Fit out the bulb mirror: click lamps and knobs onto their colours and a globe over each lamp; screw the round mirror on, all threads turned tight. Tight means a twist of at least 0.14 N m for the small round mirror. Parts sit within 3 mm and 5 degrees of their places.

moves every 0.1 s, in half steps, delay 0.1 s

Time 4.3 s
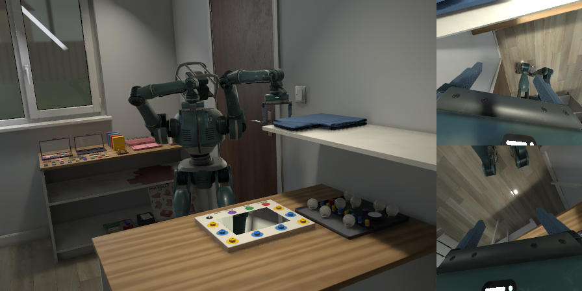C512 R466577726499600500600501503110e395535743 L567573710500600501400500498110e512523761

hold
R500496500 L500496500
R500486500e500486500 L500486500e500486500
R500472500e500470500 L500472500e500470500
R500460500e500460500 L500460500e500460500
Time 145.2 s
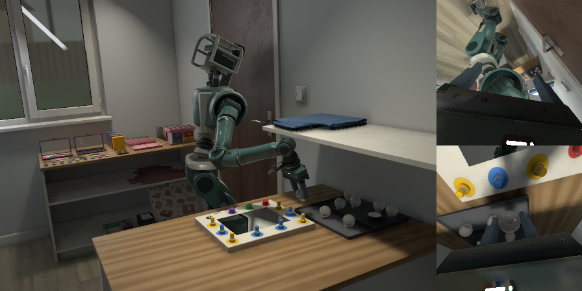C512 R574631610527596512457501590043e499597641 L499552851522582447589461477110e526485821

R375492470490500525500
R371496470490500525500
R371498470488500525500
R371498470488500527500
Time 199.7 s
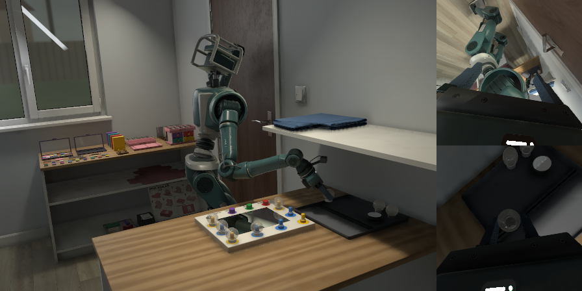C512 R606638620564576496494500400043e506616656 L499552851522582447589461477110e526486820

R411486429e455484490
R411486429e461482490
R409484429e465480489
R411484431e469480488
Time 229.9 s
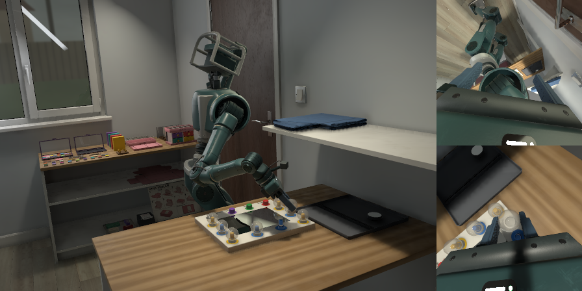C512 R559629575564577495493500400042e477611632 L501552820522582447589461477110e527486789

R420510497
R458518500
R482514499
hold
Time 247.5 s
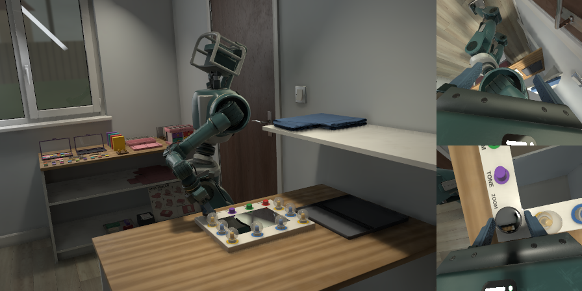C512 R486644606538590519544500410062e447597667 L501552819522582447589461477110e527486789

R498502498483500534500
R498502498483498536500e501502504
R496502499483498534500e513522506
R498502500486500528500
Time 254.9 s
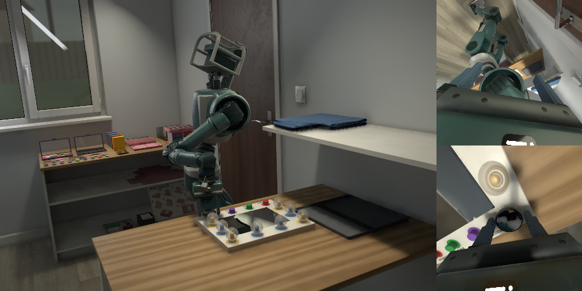C512 R485645606500600500403500475062e446597669 L501552820522582447589461477110e527486789

R500500500500392500500e498496500
R500500500500392500500e504504501
R500500500500392500500e504504501
R500500500502392500500e498498500
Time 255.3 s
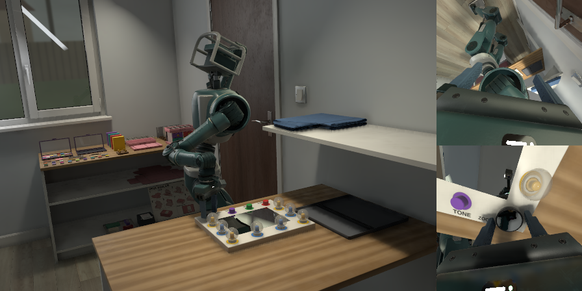C512 R485645606500600500454500411062e447597669 L501552820522582447589461477110e527486789

R500500500502394500500e498498498
R500500500500392500500e500500500
R500500500500392500500e500500502
R500500500500392500500e502502500
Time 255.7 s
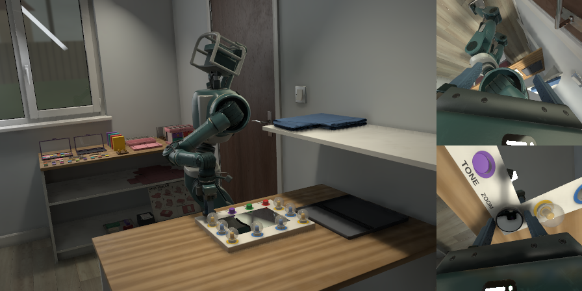C512 R485645606500600500534500406062e446597669 L501552819522581447589461477110e527486789

R500500500502392500500e500500498
R500500500502390500500e498496498
R500500500500414500500e500500500
R500500500500460500500
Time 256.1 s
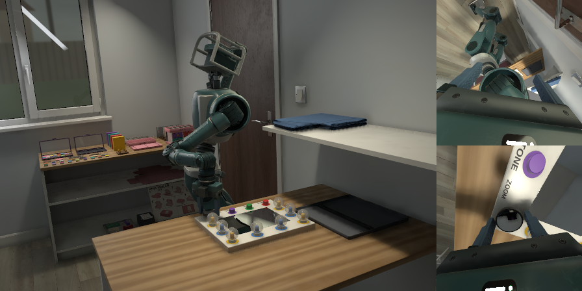C512 R485645606500600500592500461062e446597669 L501552820522582447589461477110e527486789

hold
hold
R500502500500500500488
hold
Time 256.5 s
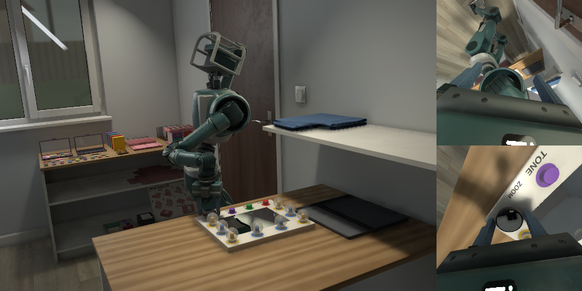C512 R485645606500600500598500478062e446597669 L501552820522582447589461477110e527486789

hold
hold
R500500500500524500500
R500500500500566500500e519528507
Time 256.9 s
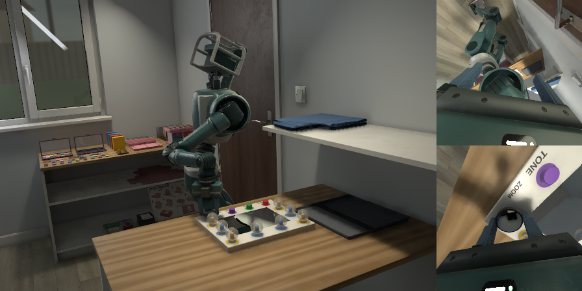C512 R485645606500600500598500479052e446597669 L501552820522582447589461477110e527486789

R500500500498592500500
R500500500498602500500e533544511
R500500500500602500500e522528505
R500500500500602500500e506508501
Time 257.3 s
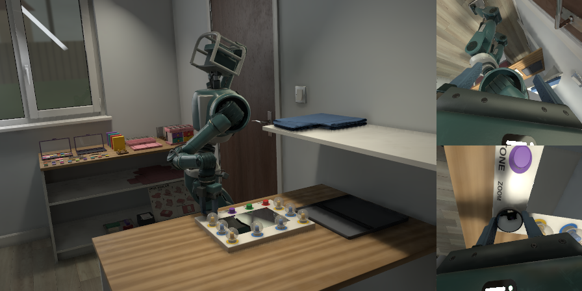C512 R485645606500600500567500426052e452604671 L501552819522582447589461477110e527486789

R500500500498600500500e502502502
R500500500498602500500e500500502
R500500500498602500500e496494499
R500500500498600500500e496496499
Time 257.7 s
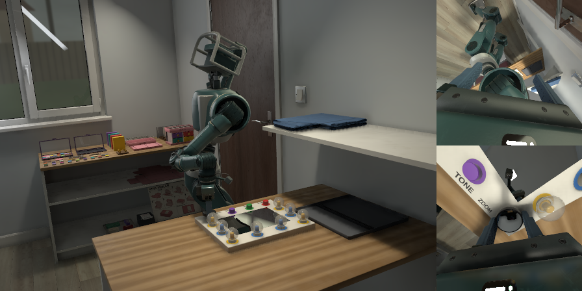C512 R485645606500600500495500400052e453605671 L501552819522582447589461477110e527486789

R500500500498602500500e502504502
R500500500498602500500e504504503
R500500500498604500500e502500502
R500500502498602500500e502500502
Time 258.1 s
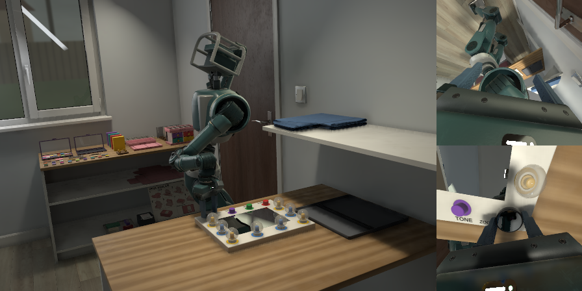C512 R485645606500600501427501432052e452605671 L501552819522582447589461477110e527486789

R500500502500600502500e500500500
R500500502500602502500e496496499
R500500502500602500500e496496499
R500500502500600500500e500500500
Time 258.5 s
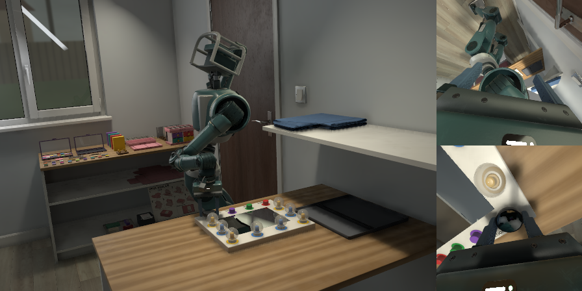C512 R485645605500600500400500503052e452605671 L501552819522582447589461477110e527486789

R500500502500600500500e498498500
R500498500500602500500e502502500
R500498500500602500500e504504501
R500498500498602500500e500500500
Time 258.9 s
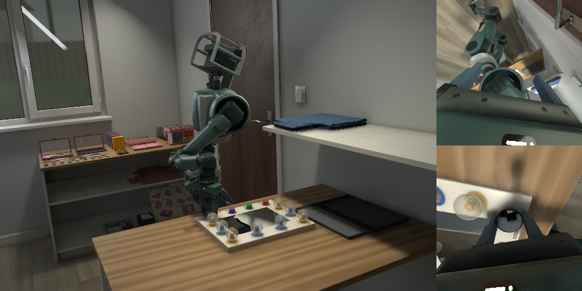C512 R485645606500600500431500572052e452605671 L501552819522582447589461477110e527486789

R500498500498602500500e496496499
R500498500500602500500e498496500
R500500500500602500500e500500500
R500500500498602500500e498498500
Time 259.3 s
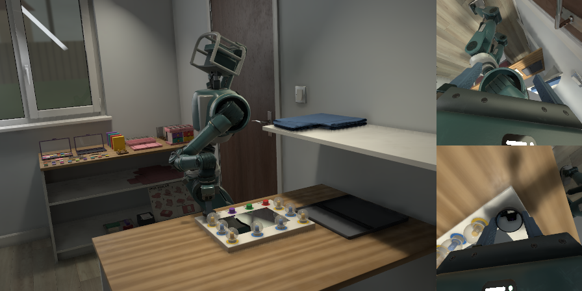C512 R485645606500600501501499600052e452605671 L501552819522582447589461477110e527486789

R500500500498578500500
R500500500500538500500
hold
hold
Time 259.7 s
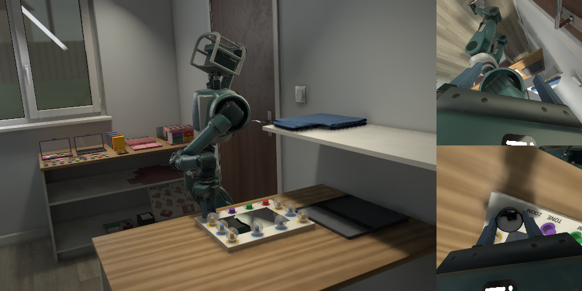C512 R485645606500600501554499584052e453606671 L501552819522582447589461477110e527486789

R500498500500498500509
hold
hold
R500500500
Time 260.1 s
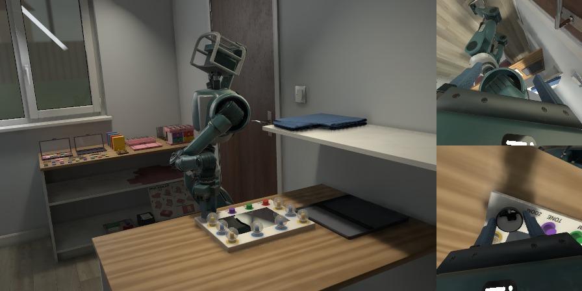C512 R485645606500600501554499584062e453606671 L501552819522582447589461477110e527486789

R500502500500494500500
R500502500500458500500
R500500500500418500500
R500498500500402500500
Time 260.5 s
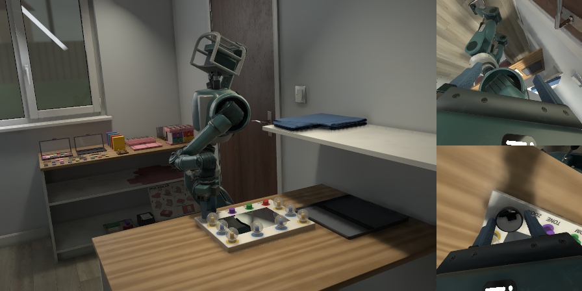C512 R485645606500600500542500591061e452604671 L501552820522582447589461477110e527486789

R500500500500398500500
R500500500500400500500e488482496
R500500500500398500500e504506503
R500500500502400500500e502502502
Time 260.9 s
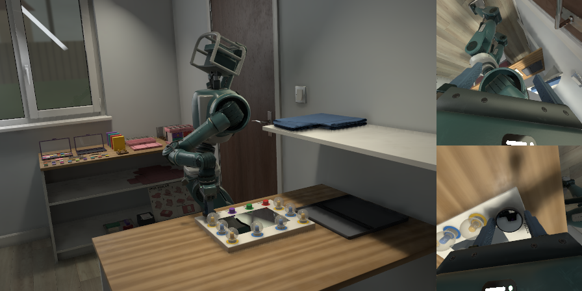C512 R485645606500600500467500594061e446597669 L501552820522582447589461477110e527486789

R500500500502400500500e498496500
R500500500500398500500e500500500
R500500500500398500500e500502502
R500500500500398500500e502502500
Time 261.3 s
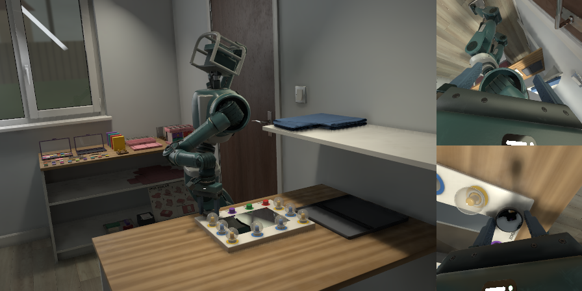C512 R485645606500600500410500544061e447597669 L501552819522581447589461477110e527486789

R500500500500398500500e502502500
R500500502502398500500e500500500
R500500500502398500500e500500500
R500500500500400500500e502502500
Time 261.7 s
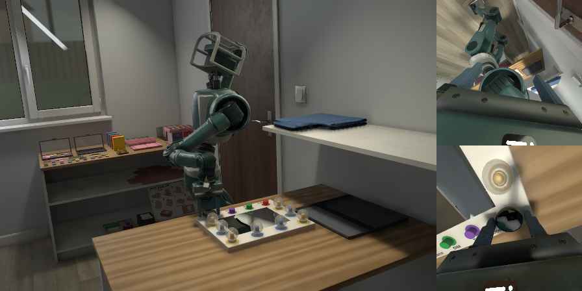C512 R485645606500600500405500468061e447597669 L501552820522582447589461477110e527486789

R500500500500400500500e496496499
R500500500500400500500e498498500
R500500500500398500500e504504501
R500500500500398500500e500498500
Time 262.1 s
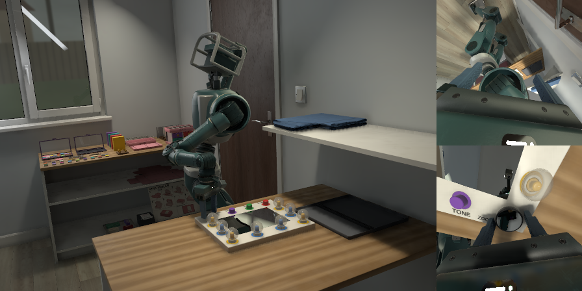C512 R485645606500600500455500411061e446597669 L501552820522581447589461477110e527486789

R500500500502400500500e500500500
R500500500502400500500e504506501
R500500500500398500500e500498500
R500500500500398500500e498498500
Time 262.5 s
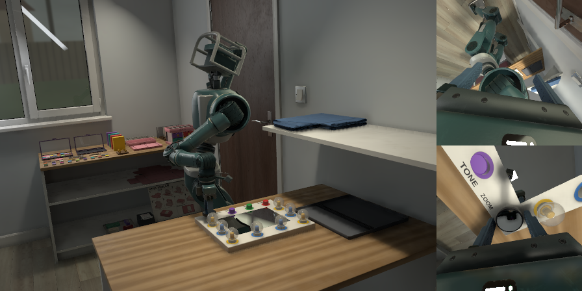C512 R485645606500600500530500405061e447598669 L501552820522582447589461477110e527486789

R500500500500398500500e498496498
R500500500502398500500e498498498
R500500500502406502500e504508501
R500500500500442500500e508512503
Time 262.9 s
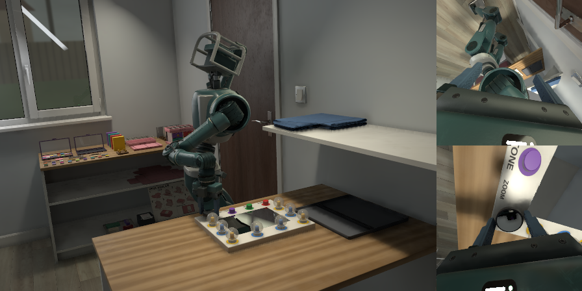C512 R485645606500600500589500454061e446597669 L501552820522581447589461477110e527486789

R500500500500480500500
hold
R500500500500500500489
hold
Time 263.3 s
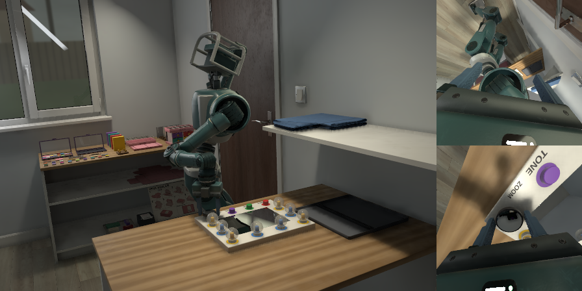C512 R485645606500600500598500478061e447598670 L501552820522582447589461477110e527486789

hold
hold
R500500500500508500500
R500500500500544500500
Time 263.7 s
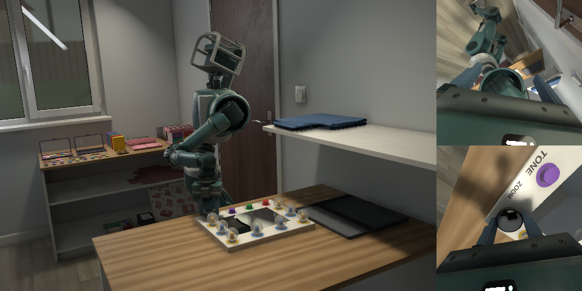C512 R485645606500600500598500478052e447598670 L501552820522582447589461477110e527486789

R500500500500582500500e525536510
R500500500498598500500
R500500500498602500500e519526507
R500500500498602500500e504506501
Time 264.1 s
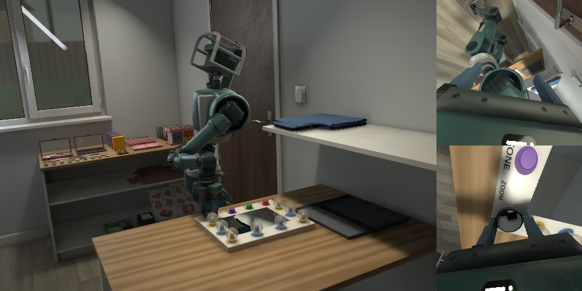C512 R485645606500600500574500433052e452604671 L501552819522582447589461477110e527486789

R500500500498602500500e500500500
R500500500498602500500e502500502
R500500500498602498500e498498502
R500500500498602500500e496494501
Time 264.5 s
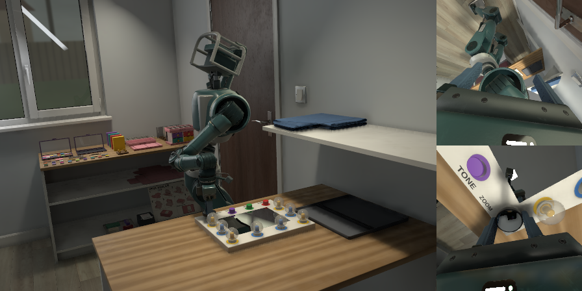C512 R485645606499600501505501400052e452605671 L501552819522582447589461477110e527486789

R500500500498602500500e503504505
R500500500498600500500e503504505
R500500500498600500500e498500502
R500500500498602500500e500500502
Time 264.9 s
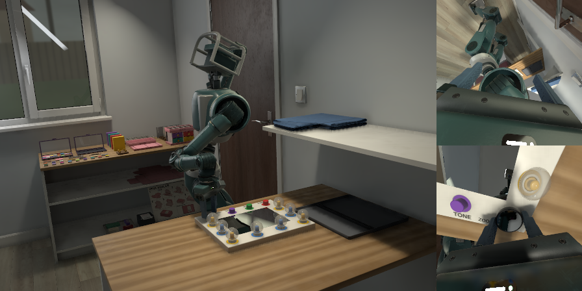C512 R485645606500600501434501425052e452605671 L501552820522582447589461477110e527486789

R500500502498602502500e500500502
R500500502500602502500e498496500
R500500502500602500500e496494497
R500500500500602500500e502504500
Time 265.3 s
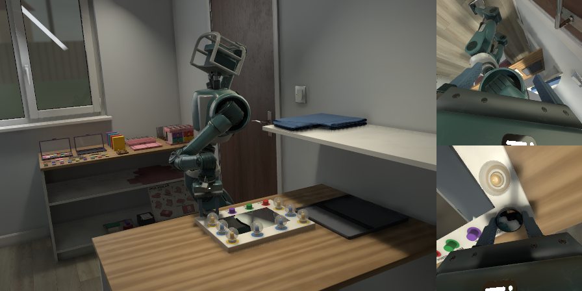C512 R485645605500600500400500493052e452605671 L501552819522582447589461477110e527486789

R500500500500602500500e504504501
R500500500500602500500e500498500
R500500502500602500500e500500500
R500500500498602500500e500502500
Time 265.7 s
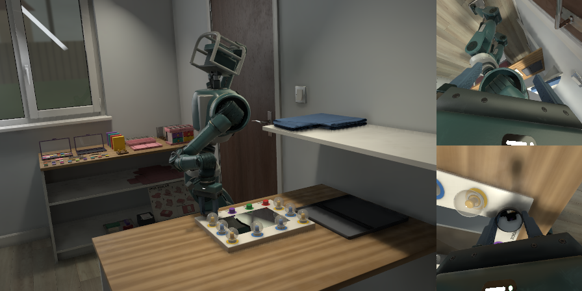C512 R485645606500600500425500566052e452605671 L501552820522582447589461477110e527486789

R500500500498602500500e496496499
R500500500498602500500e496494499
R500500500500602500500e500500500
R500500500498602500500e502502502
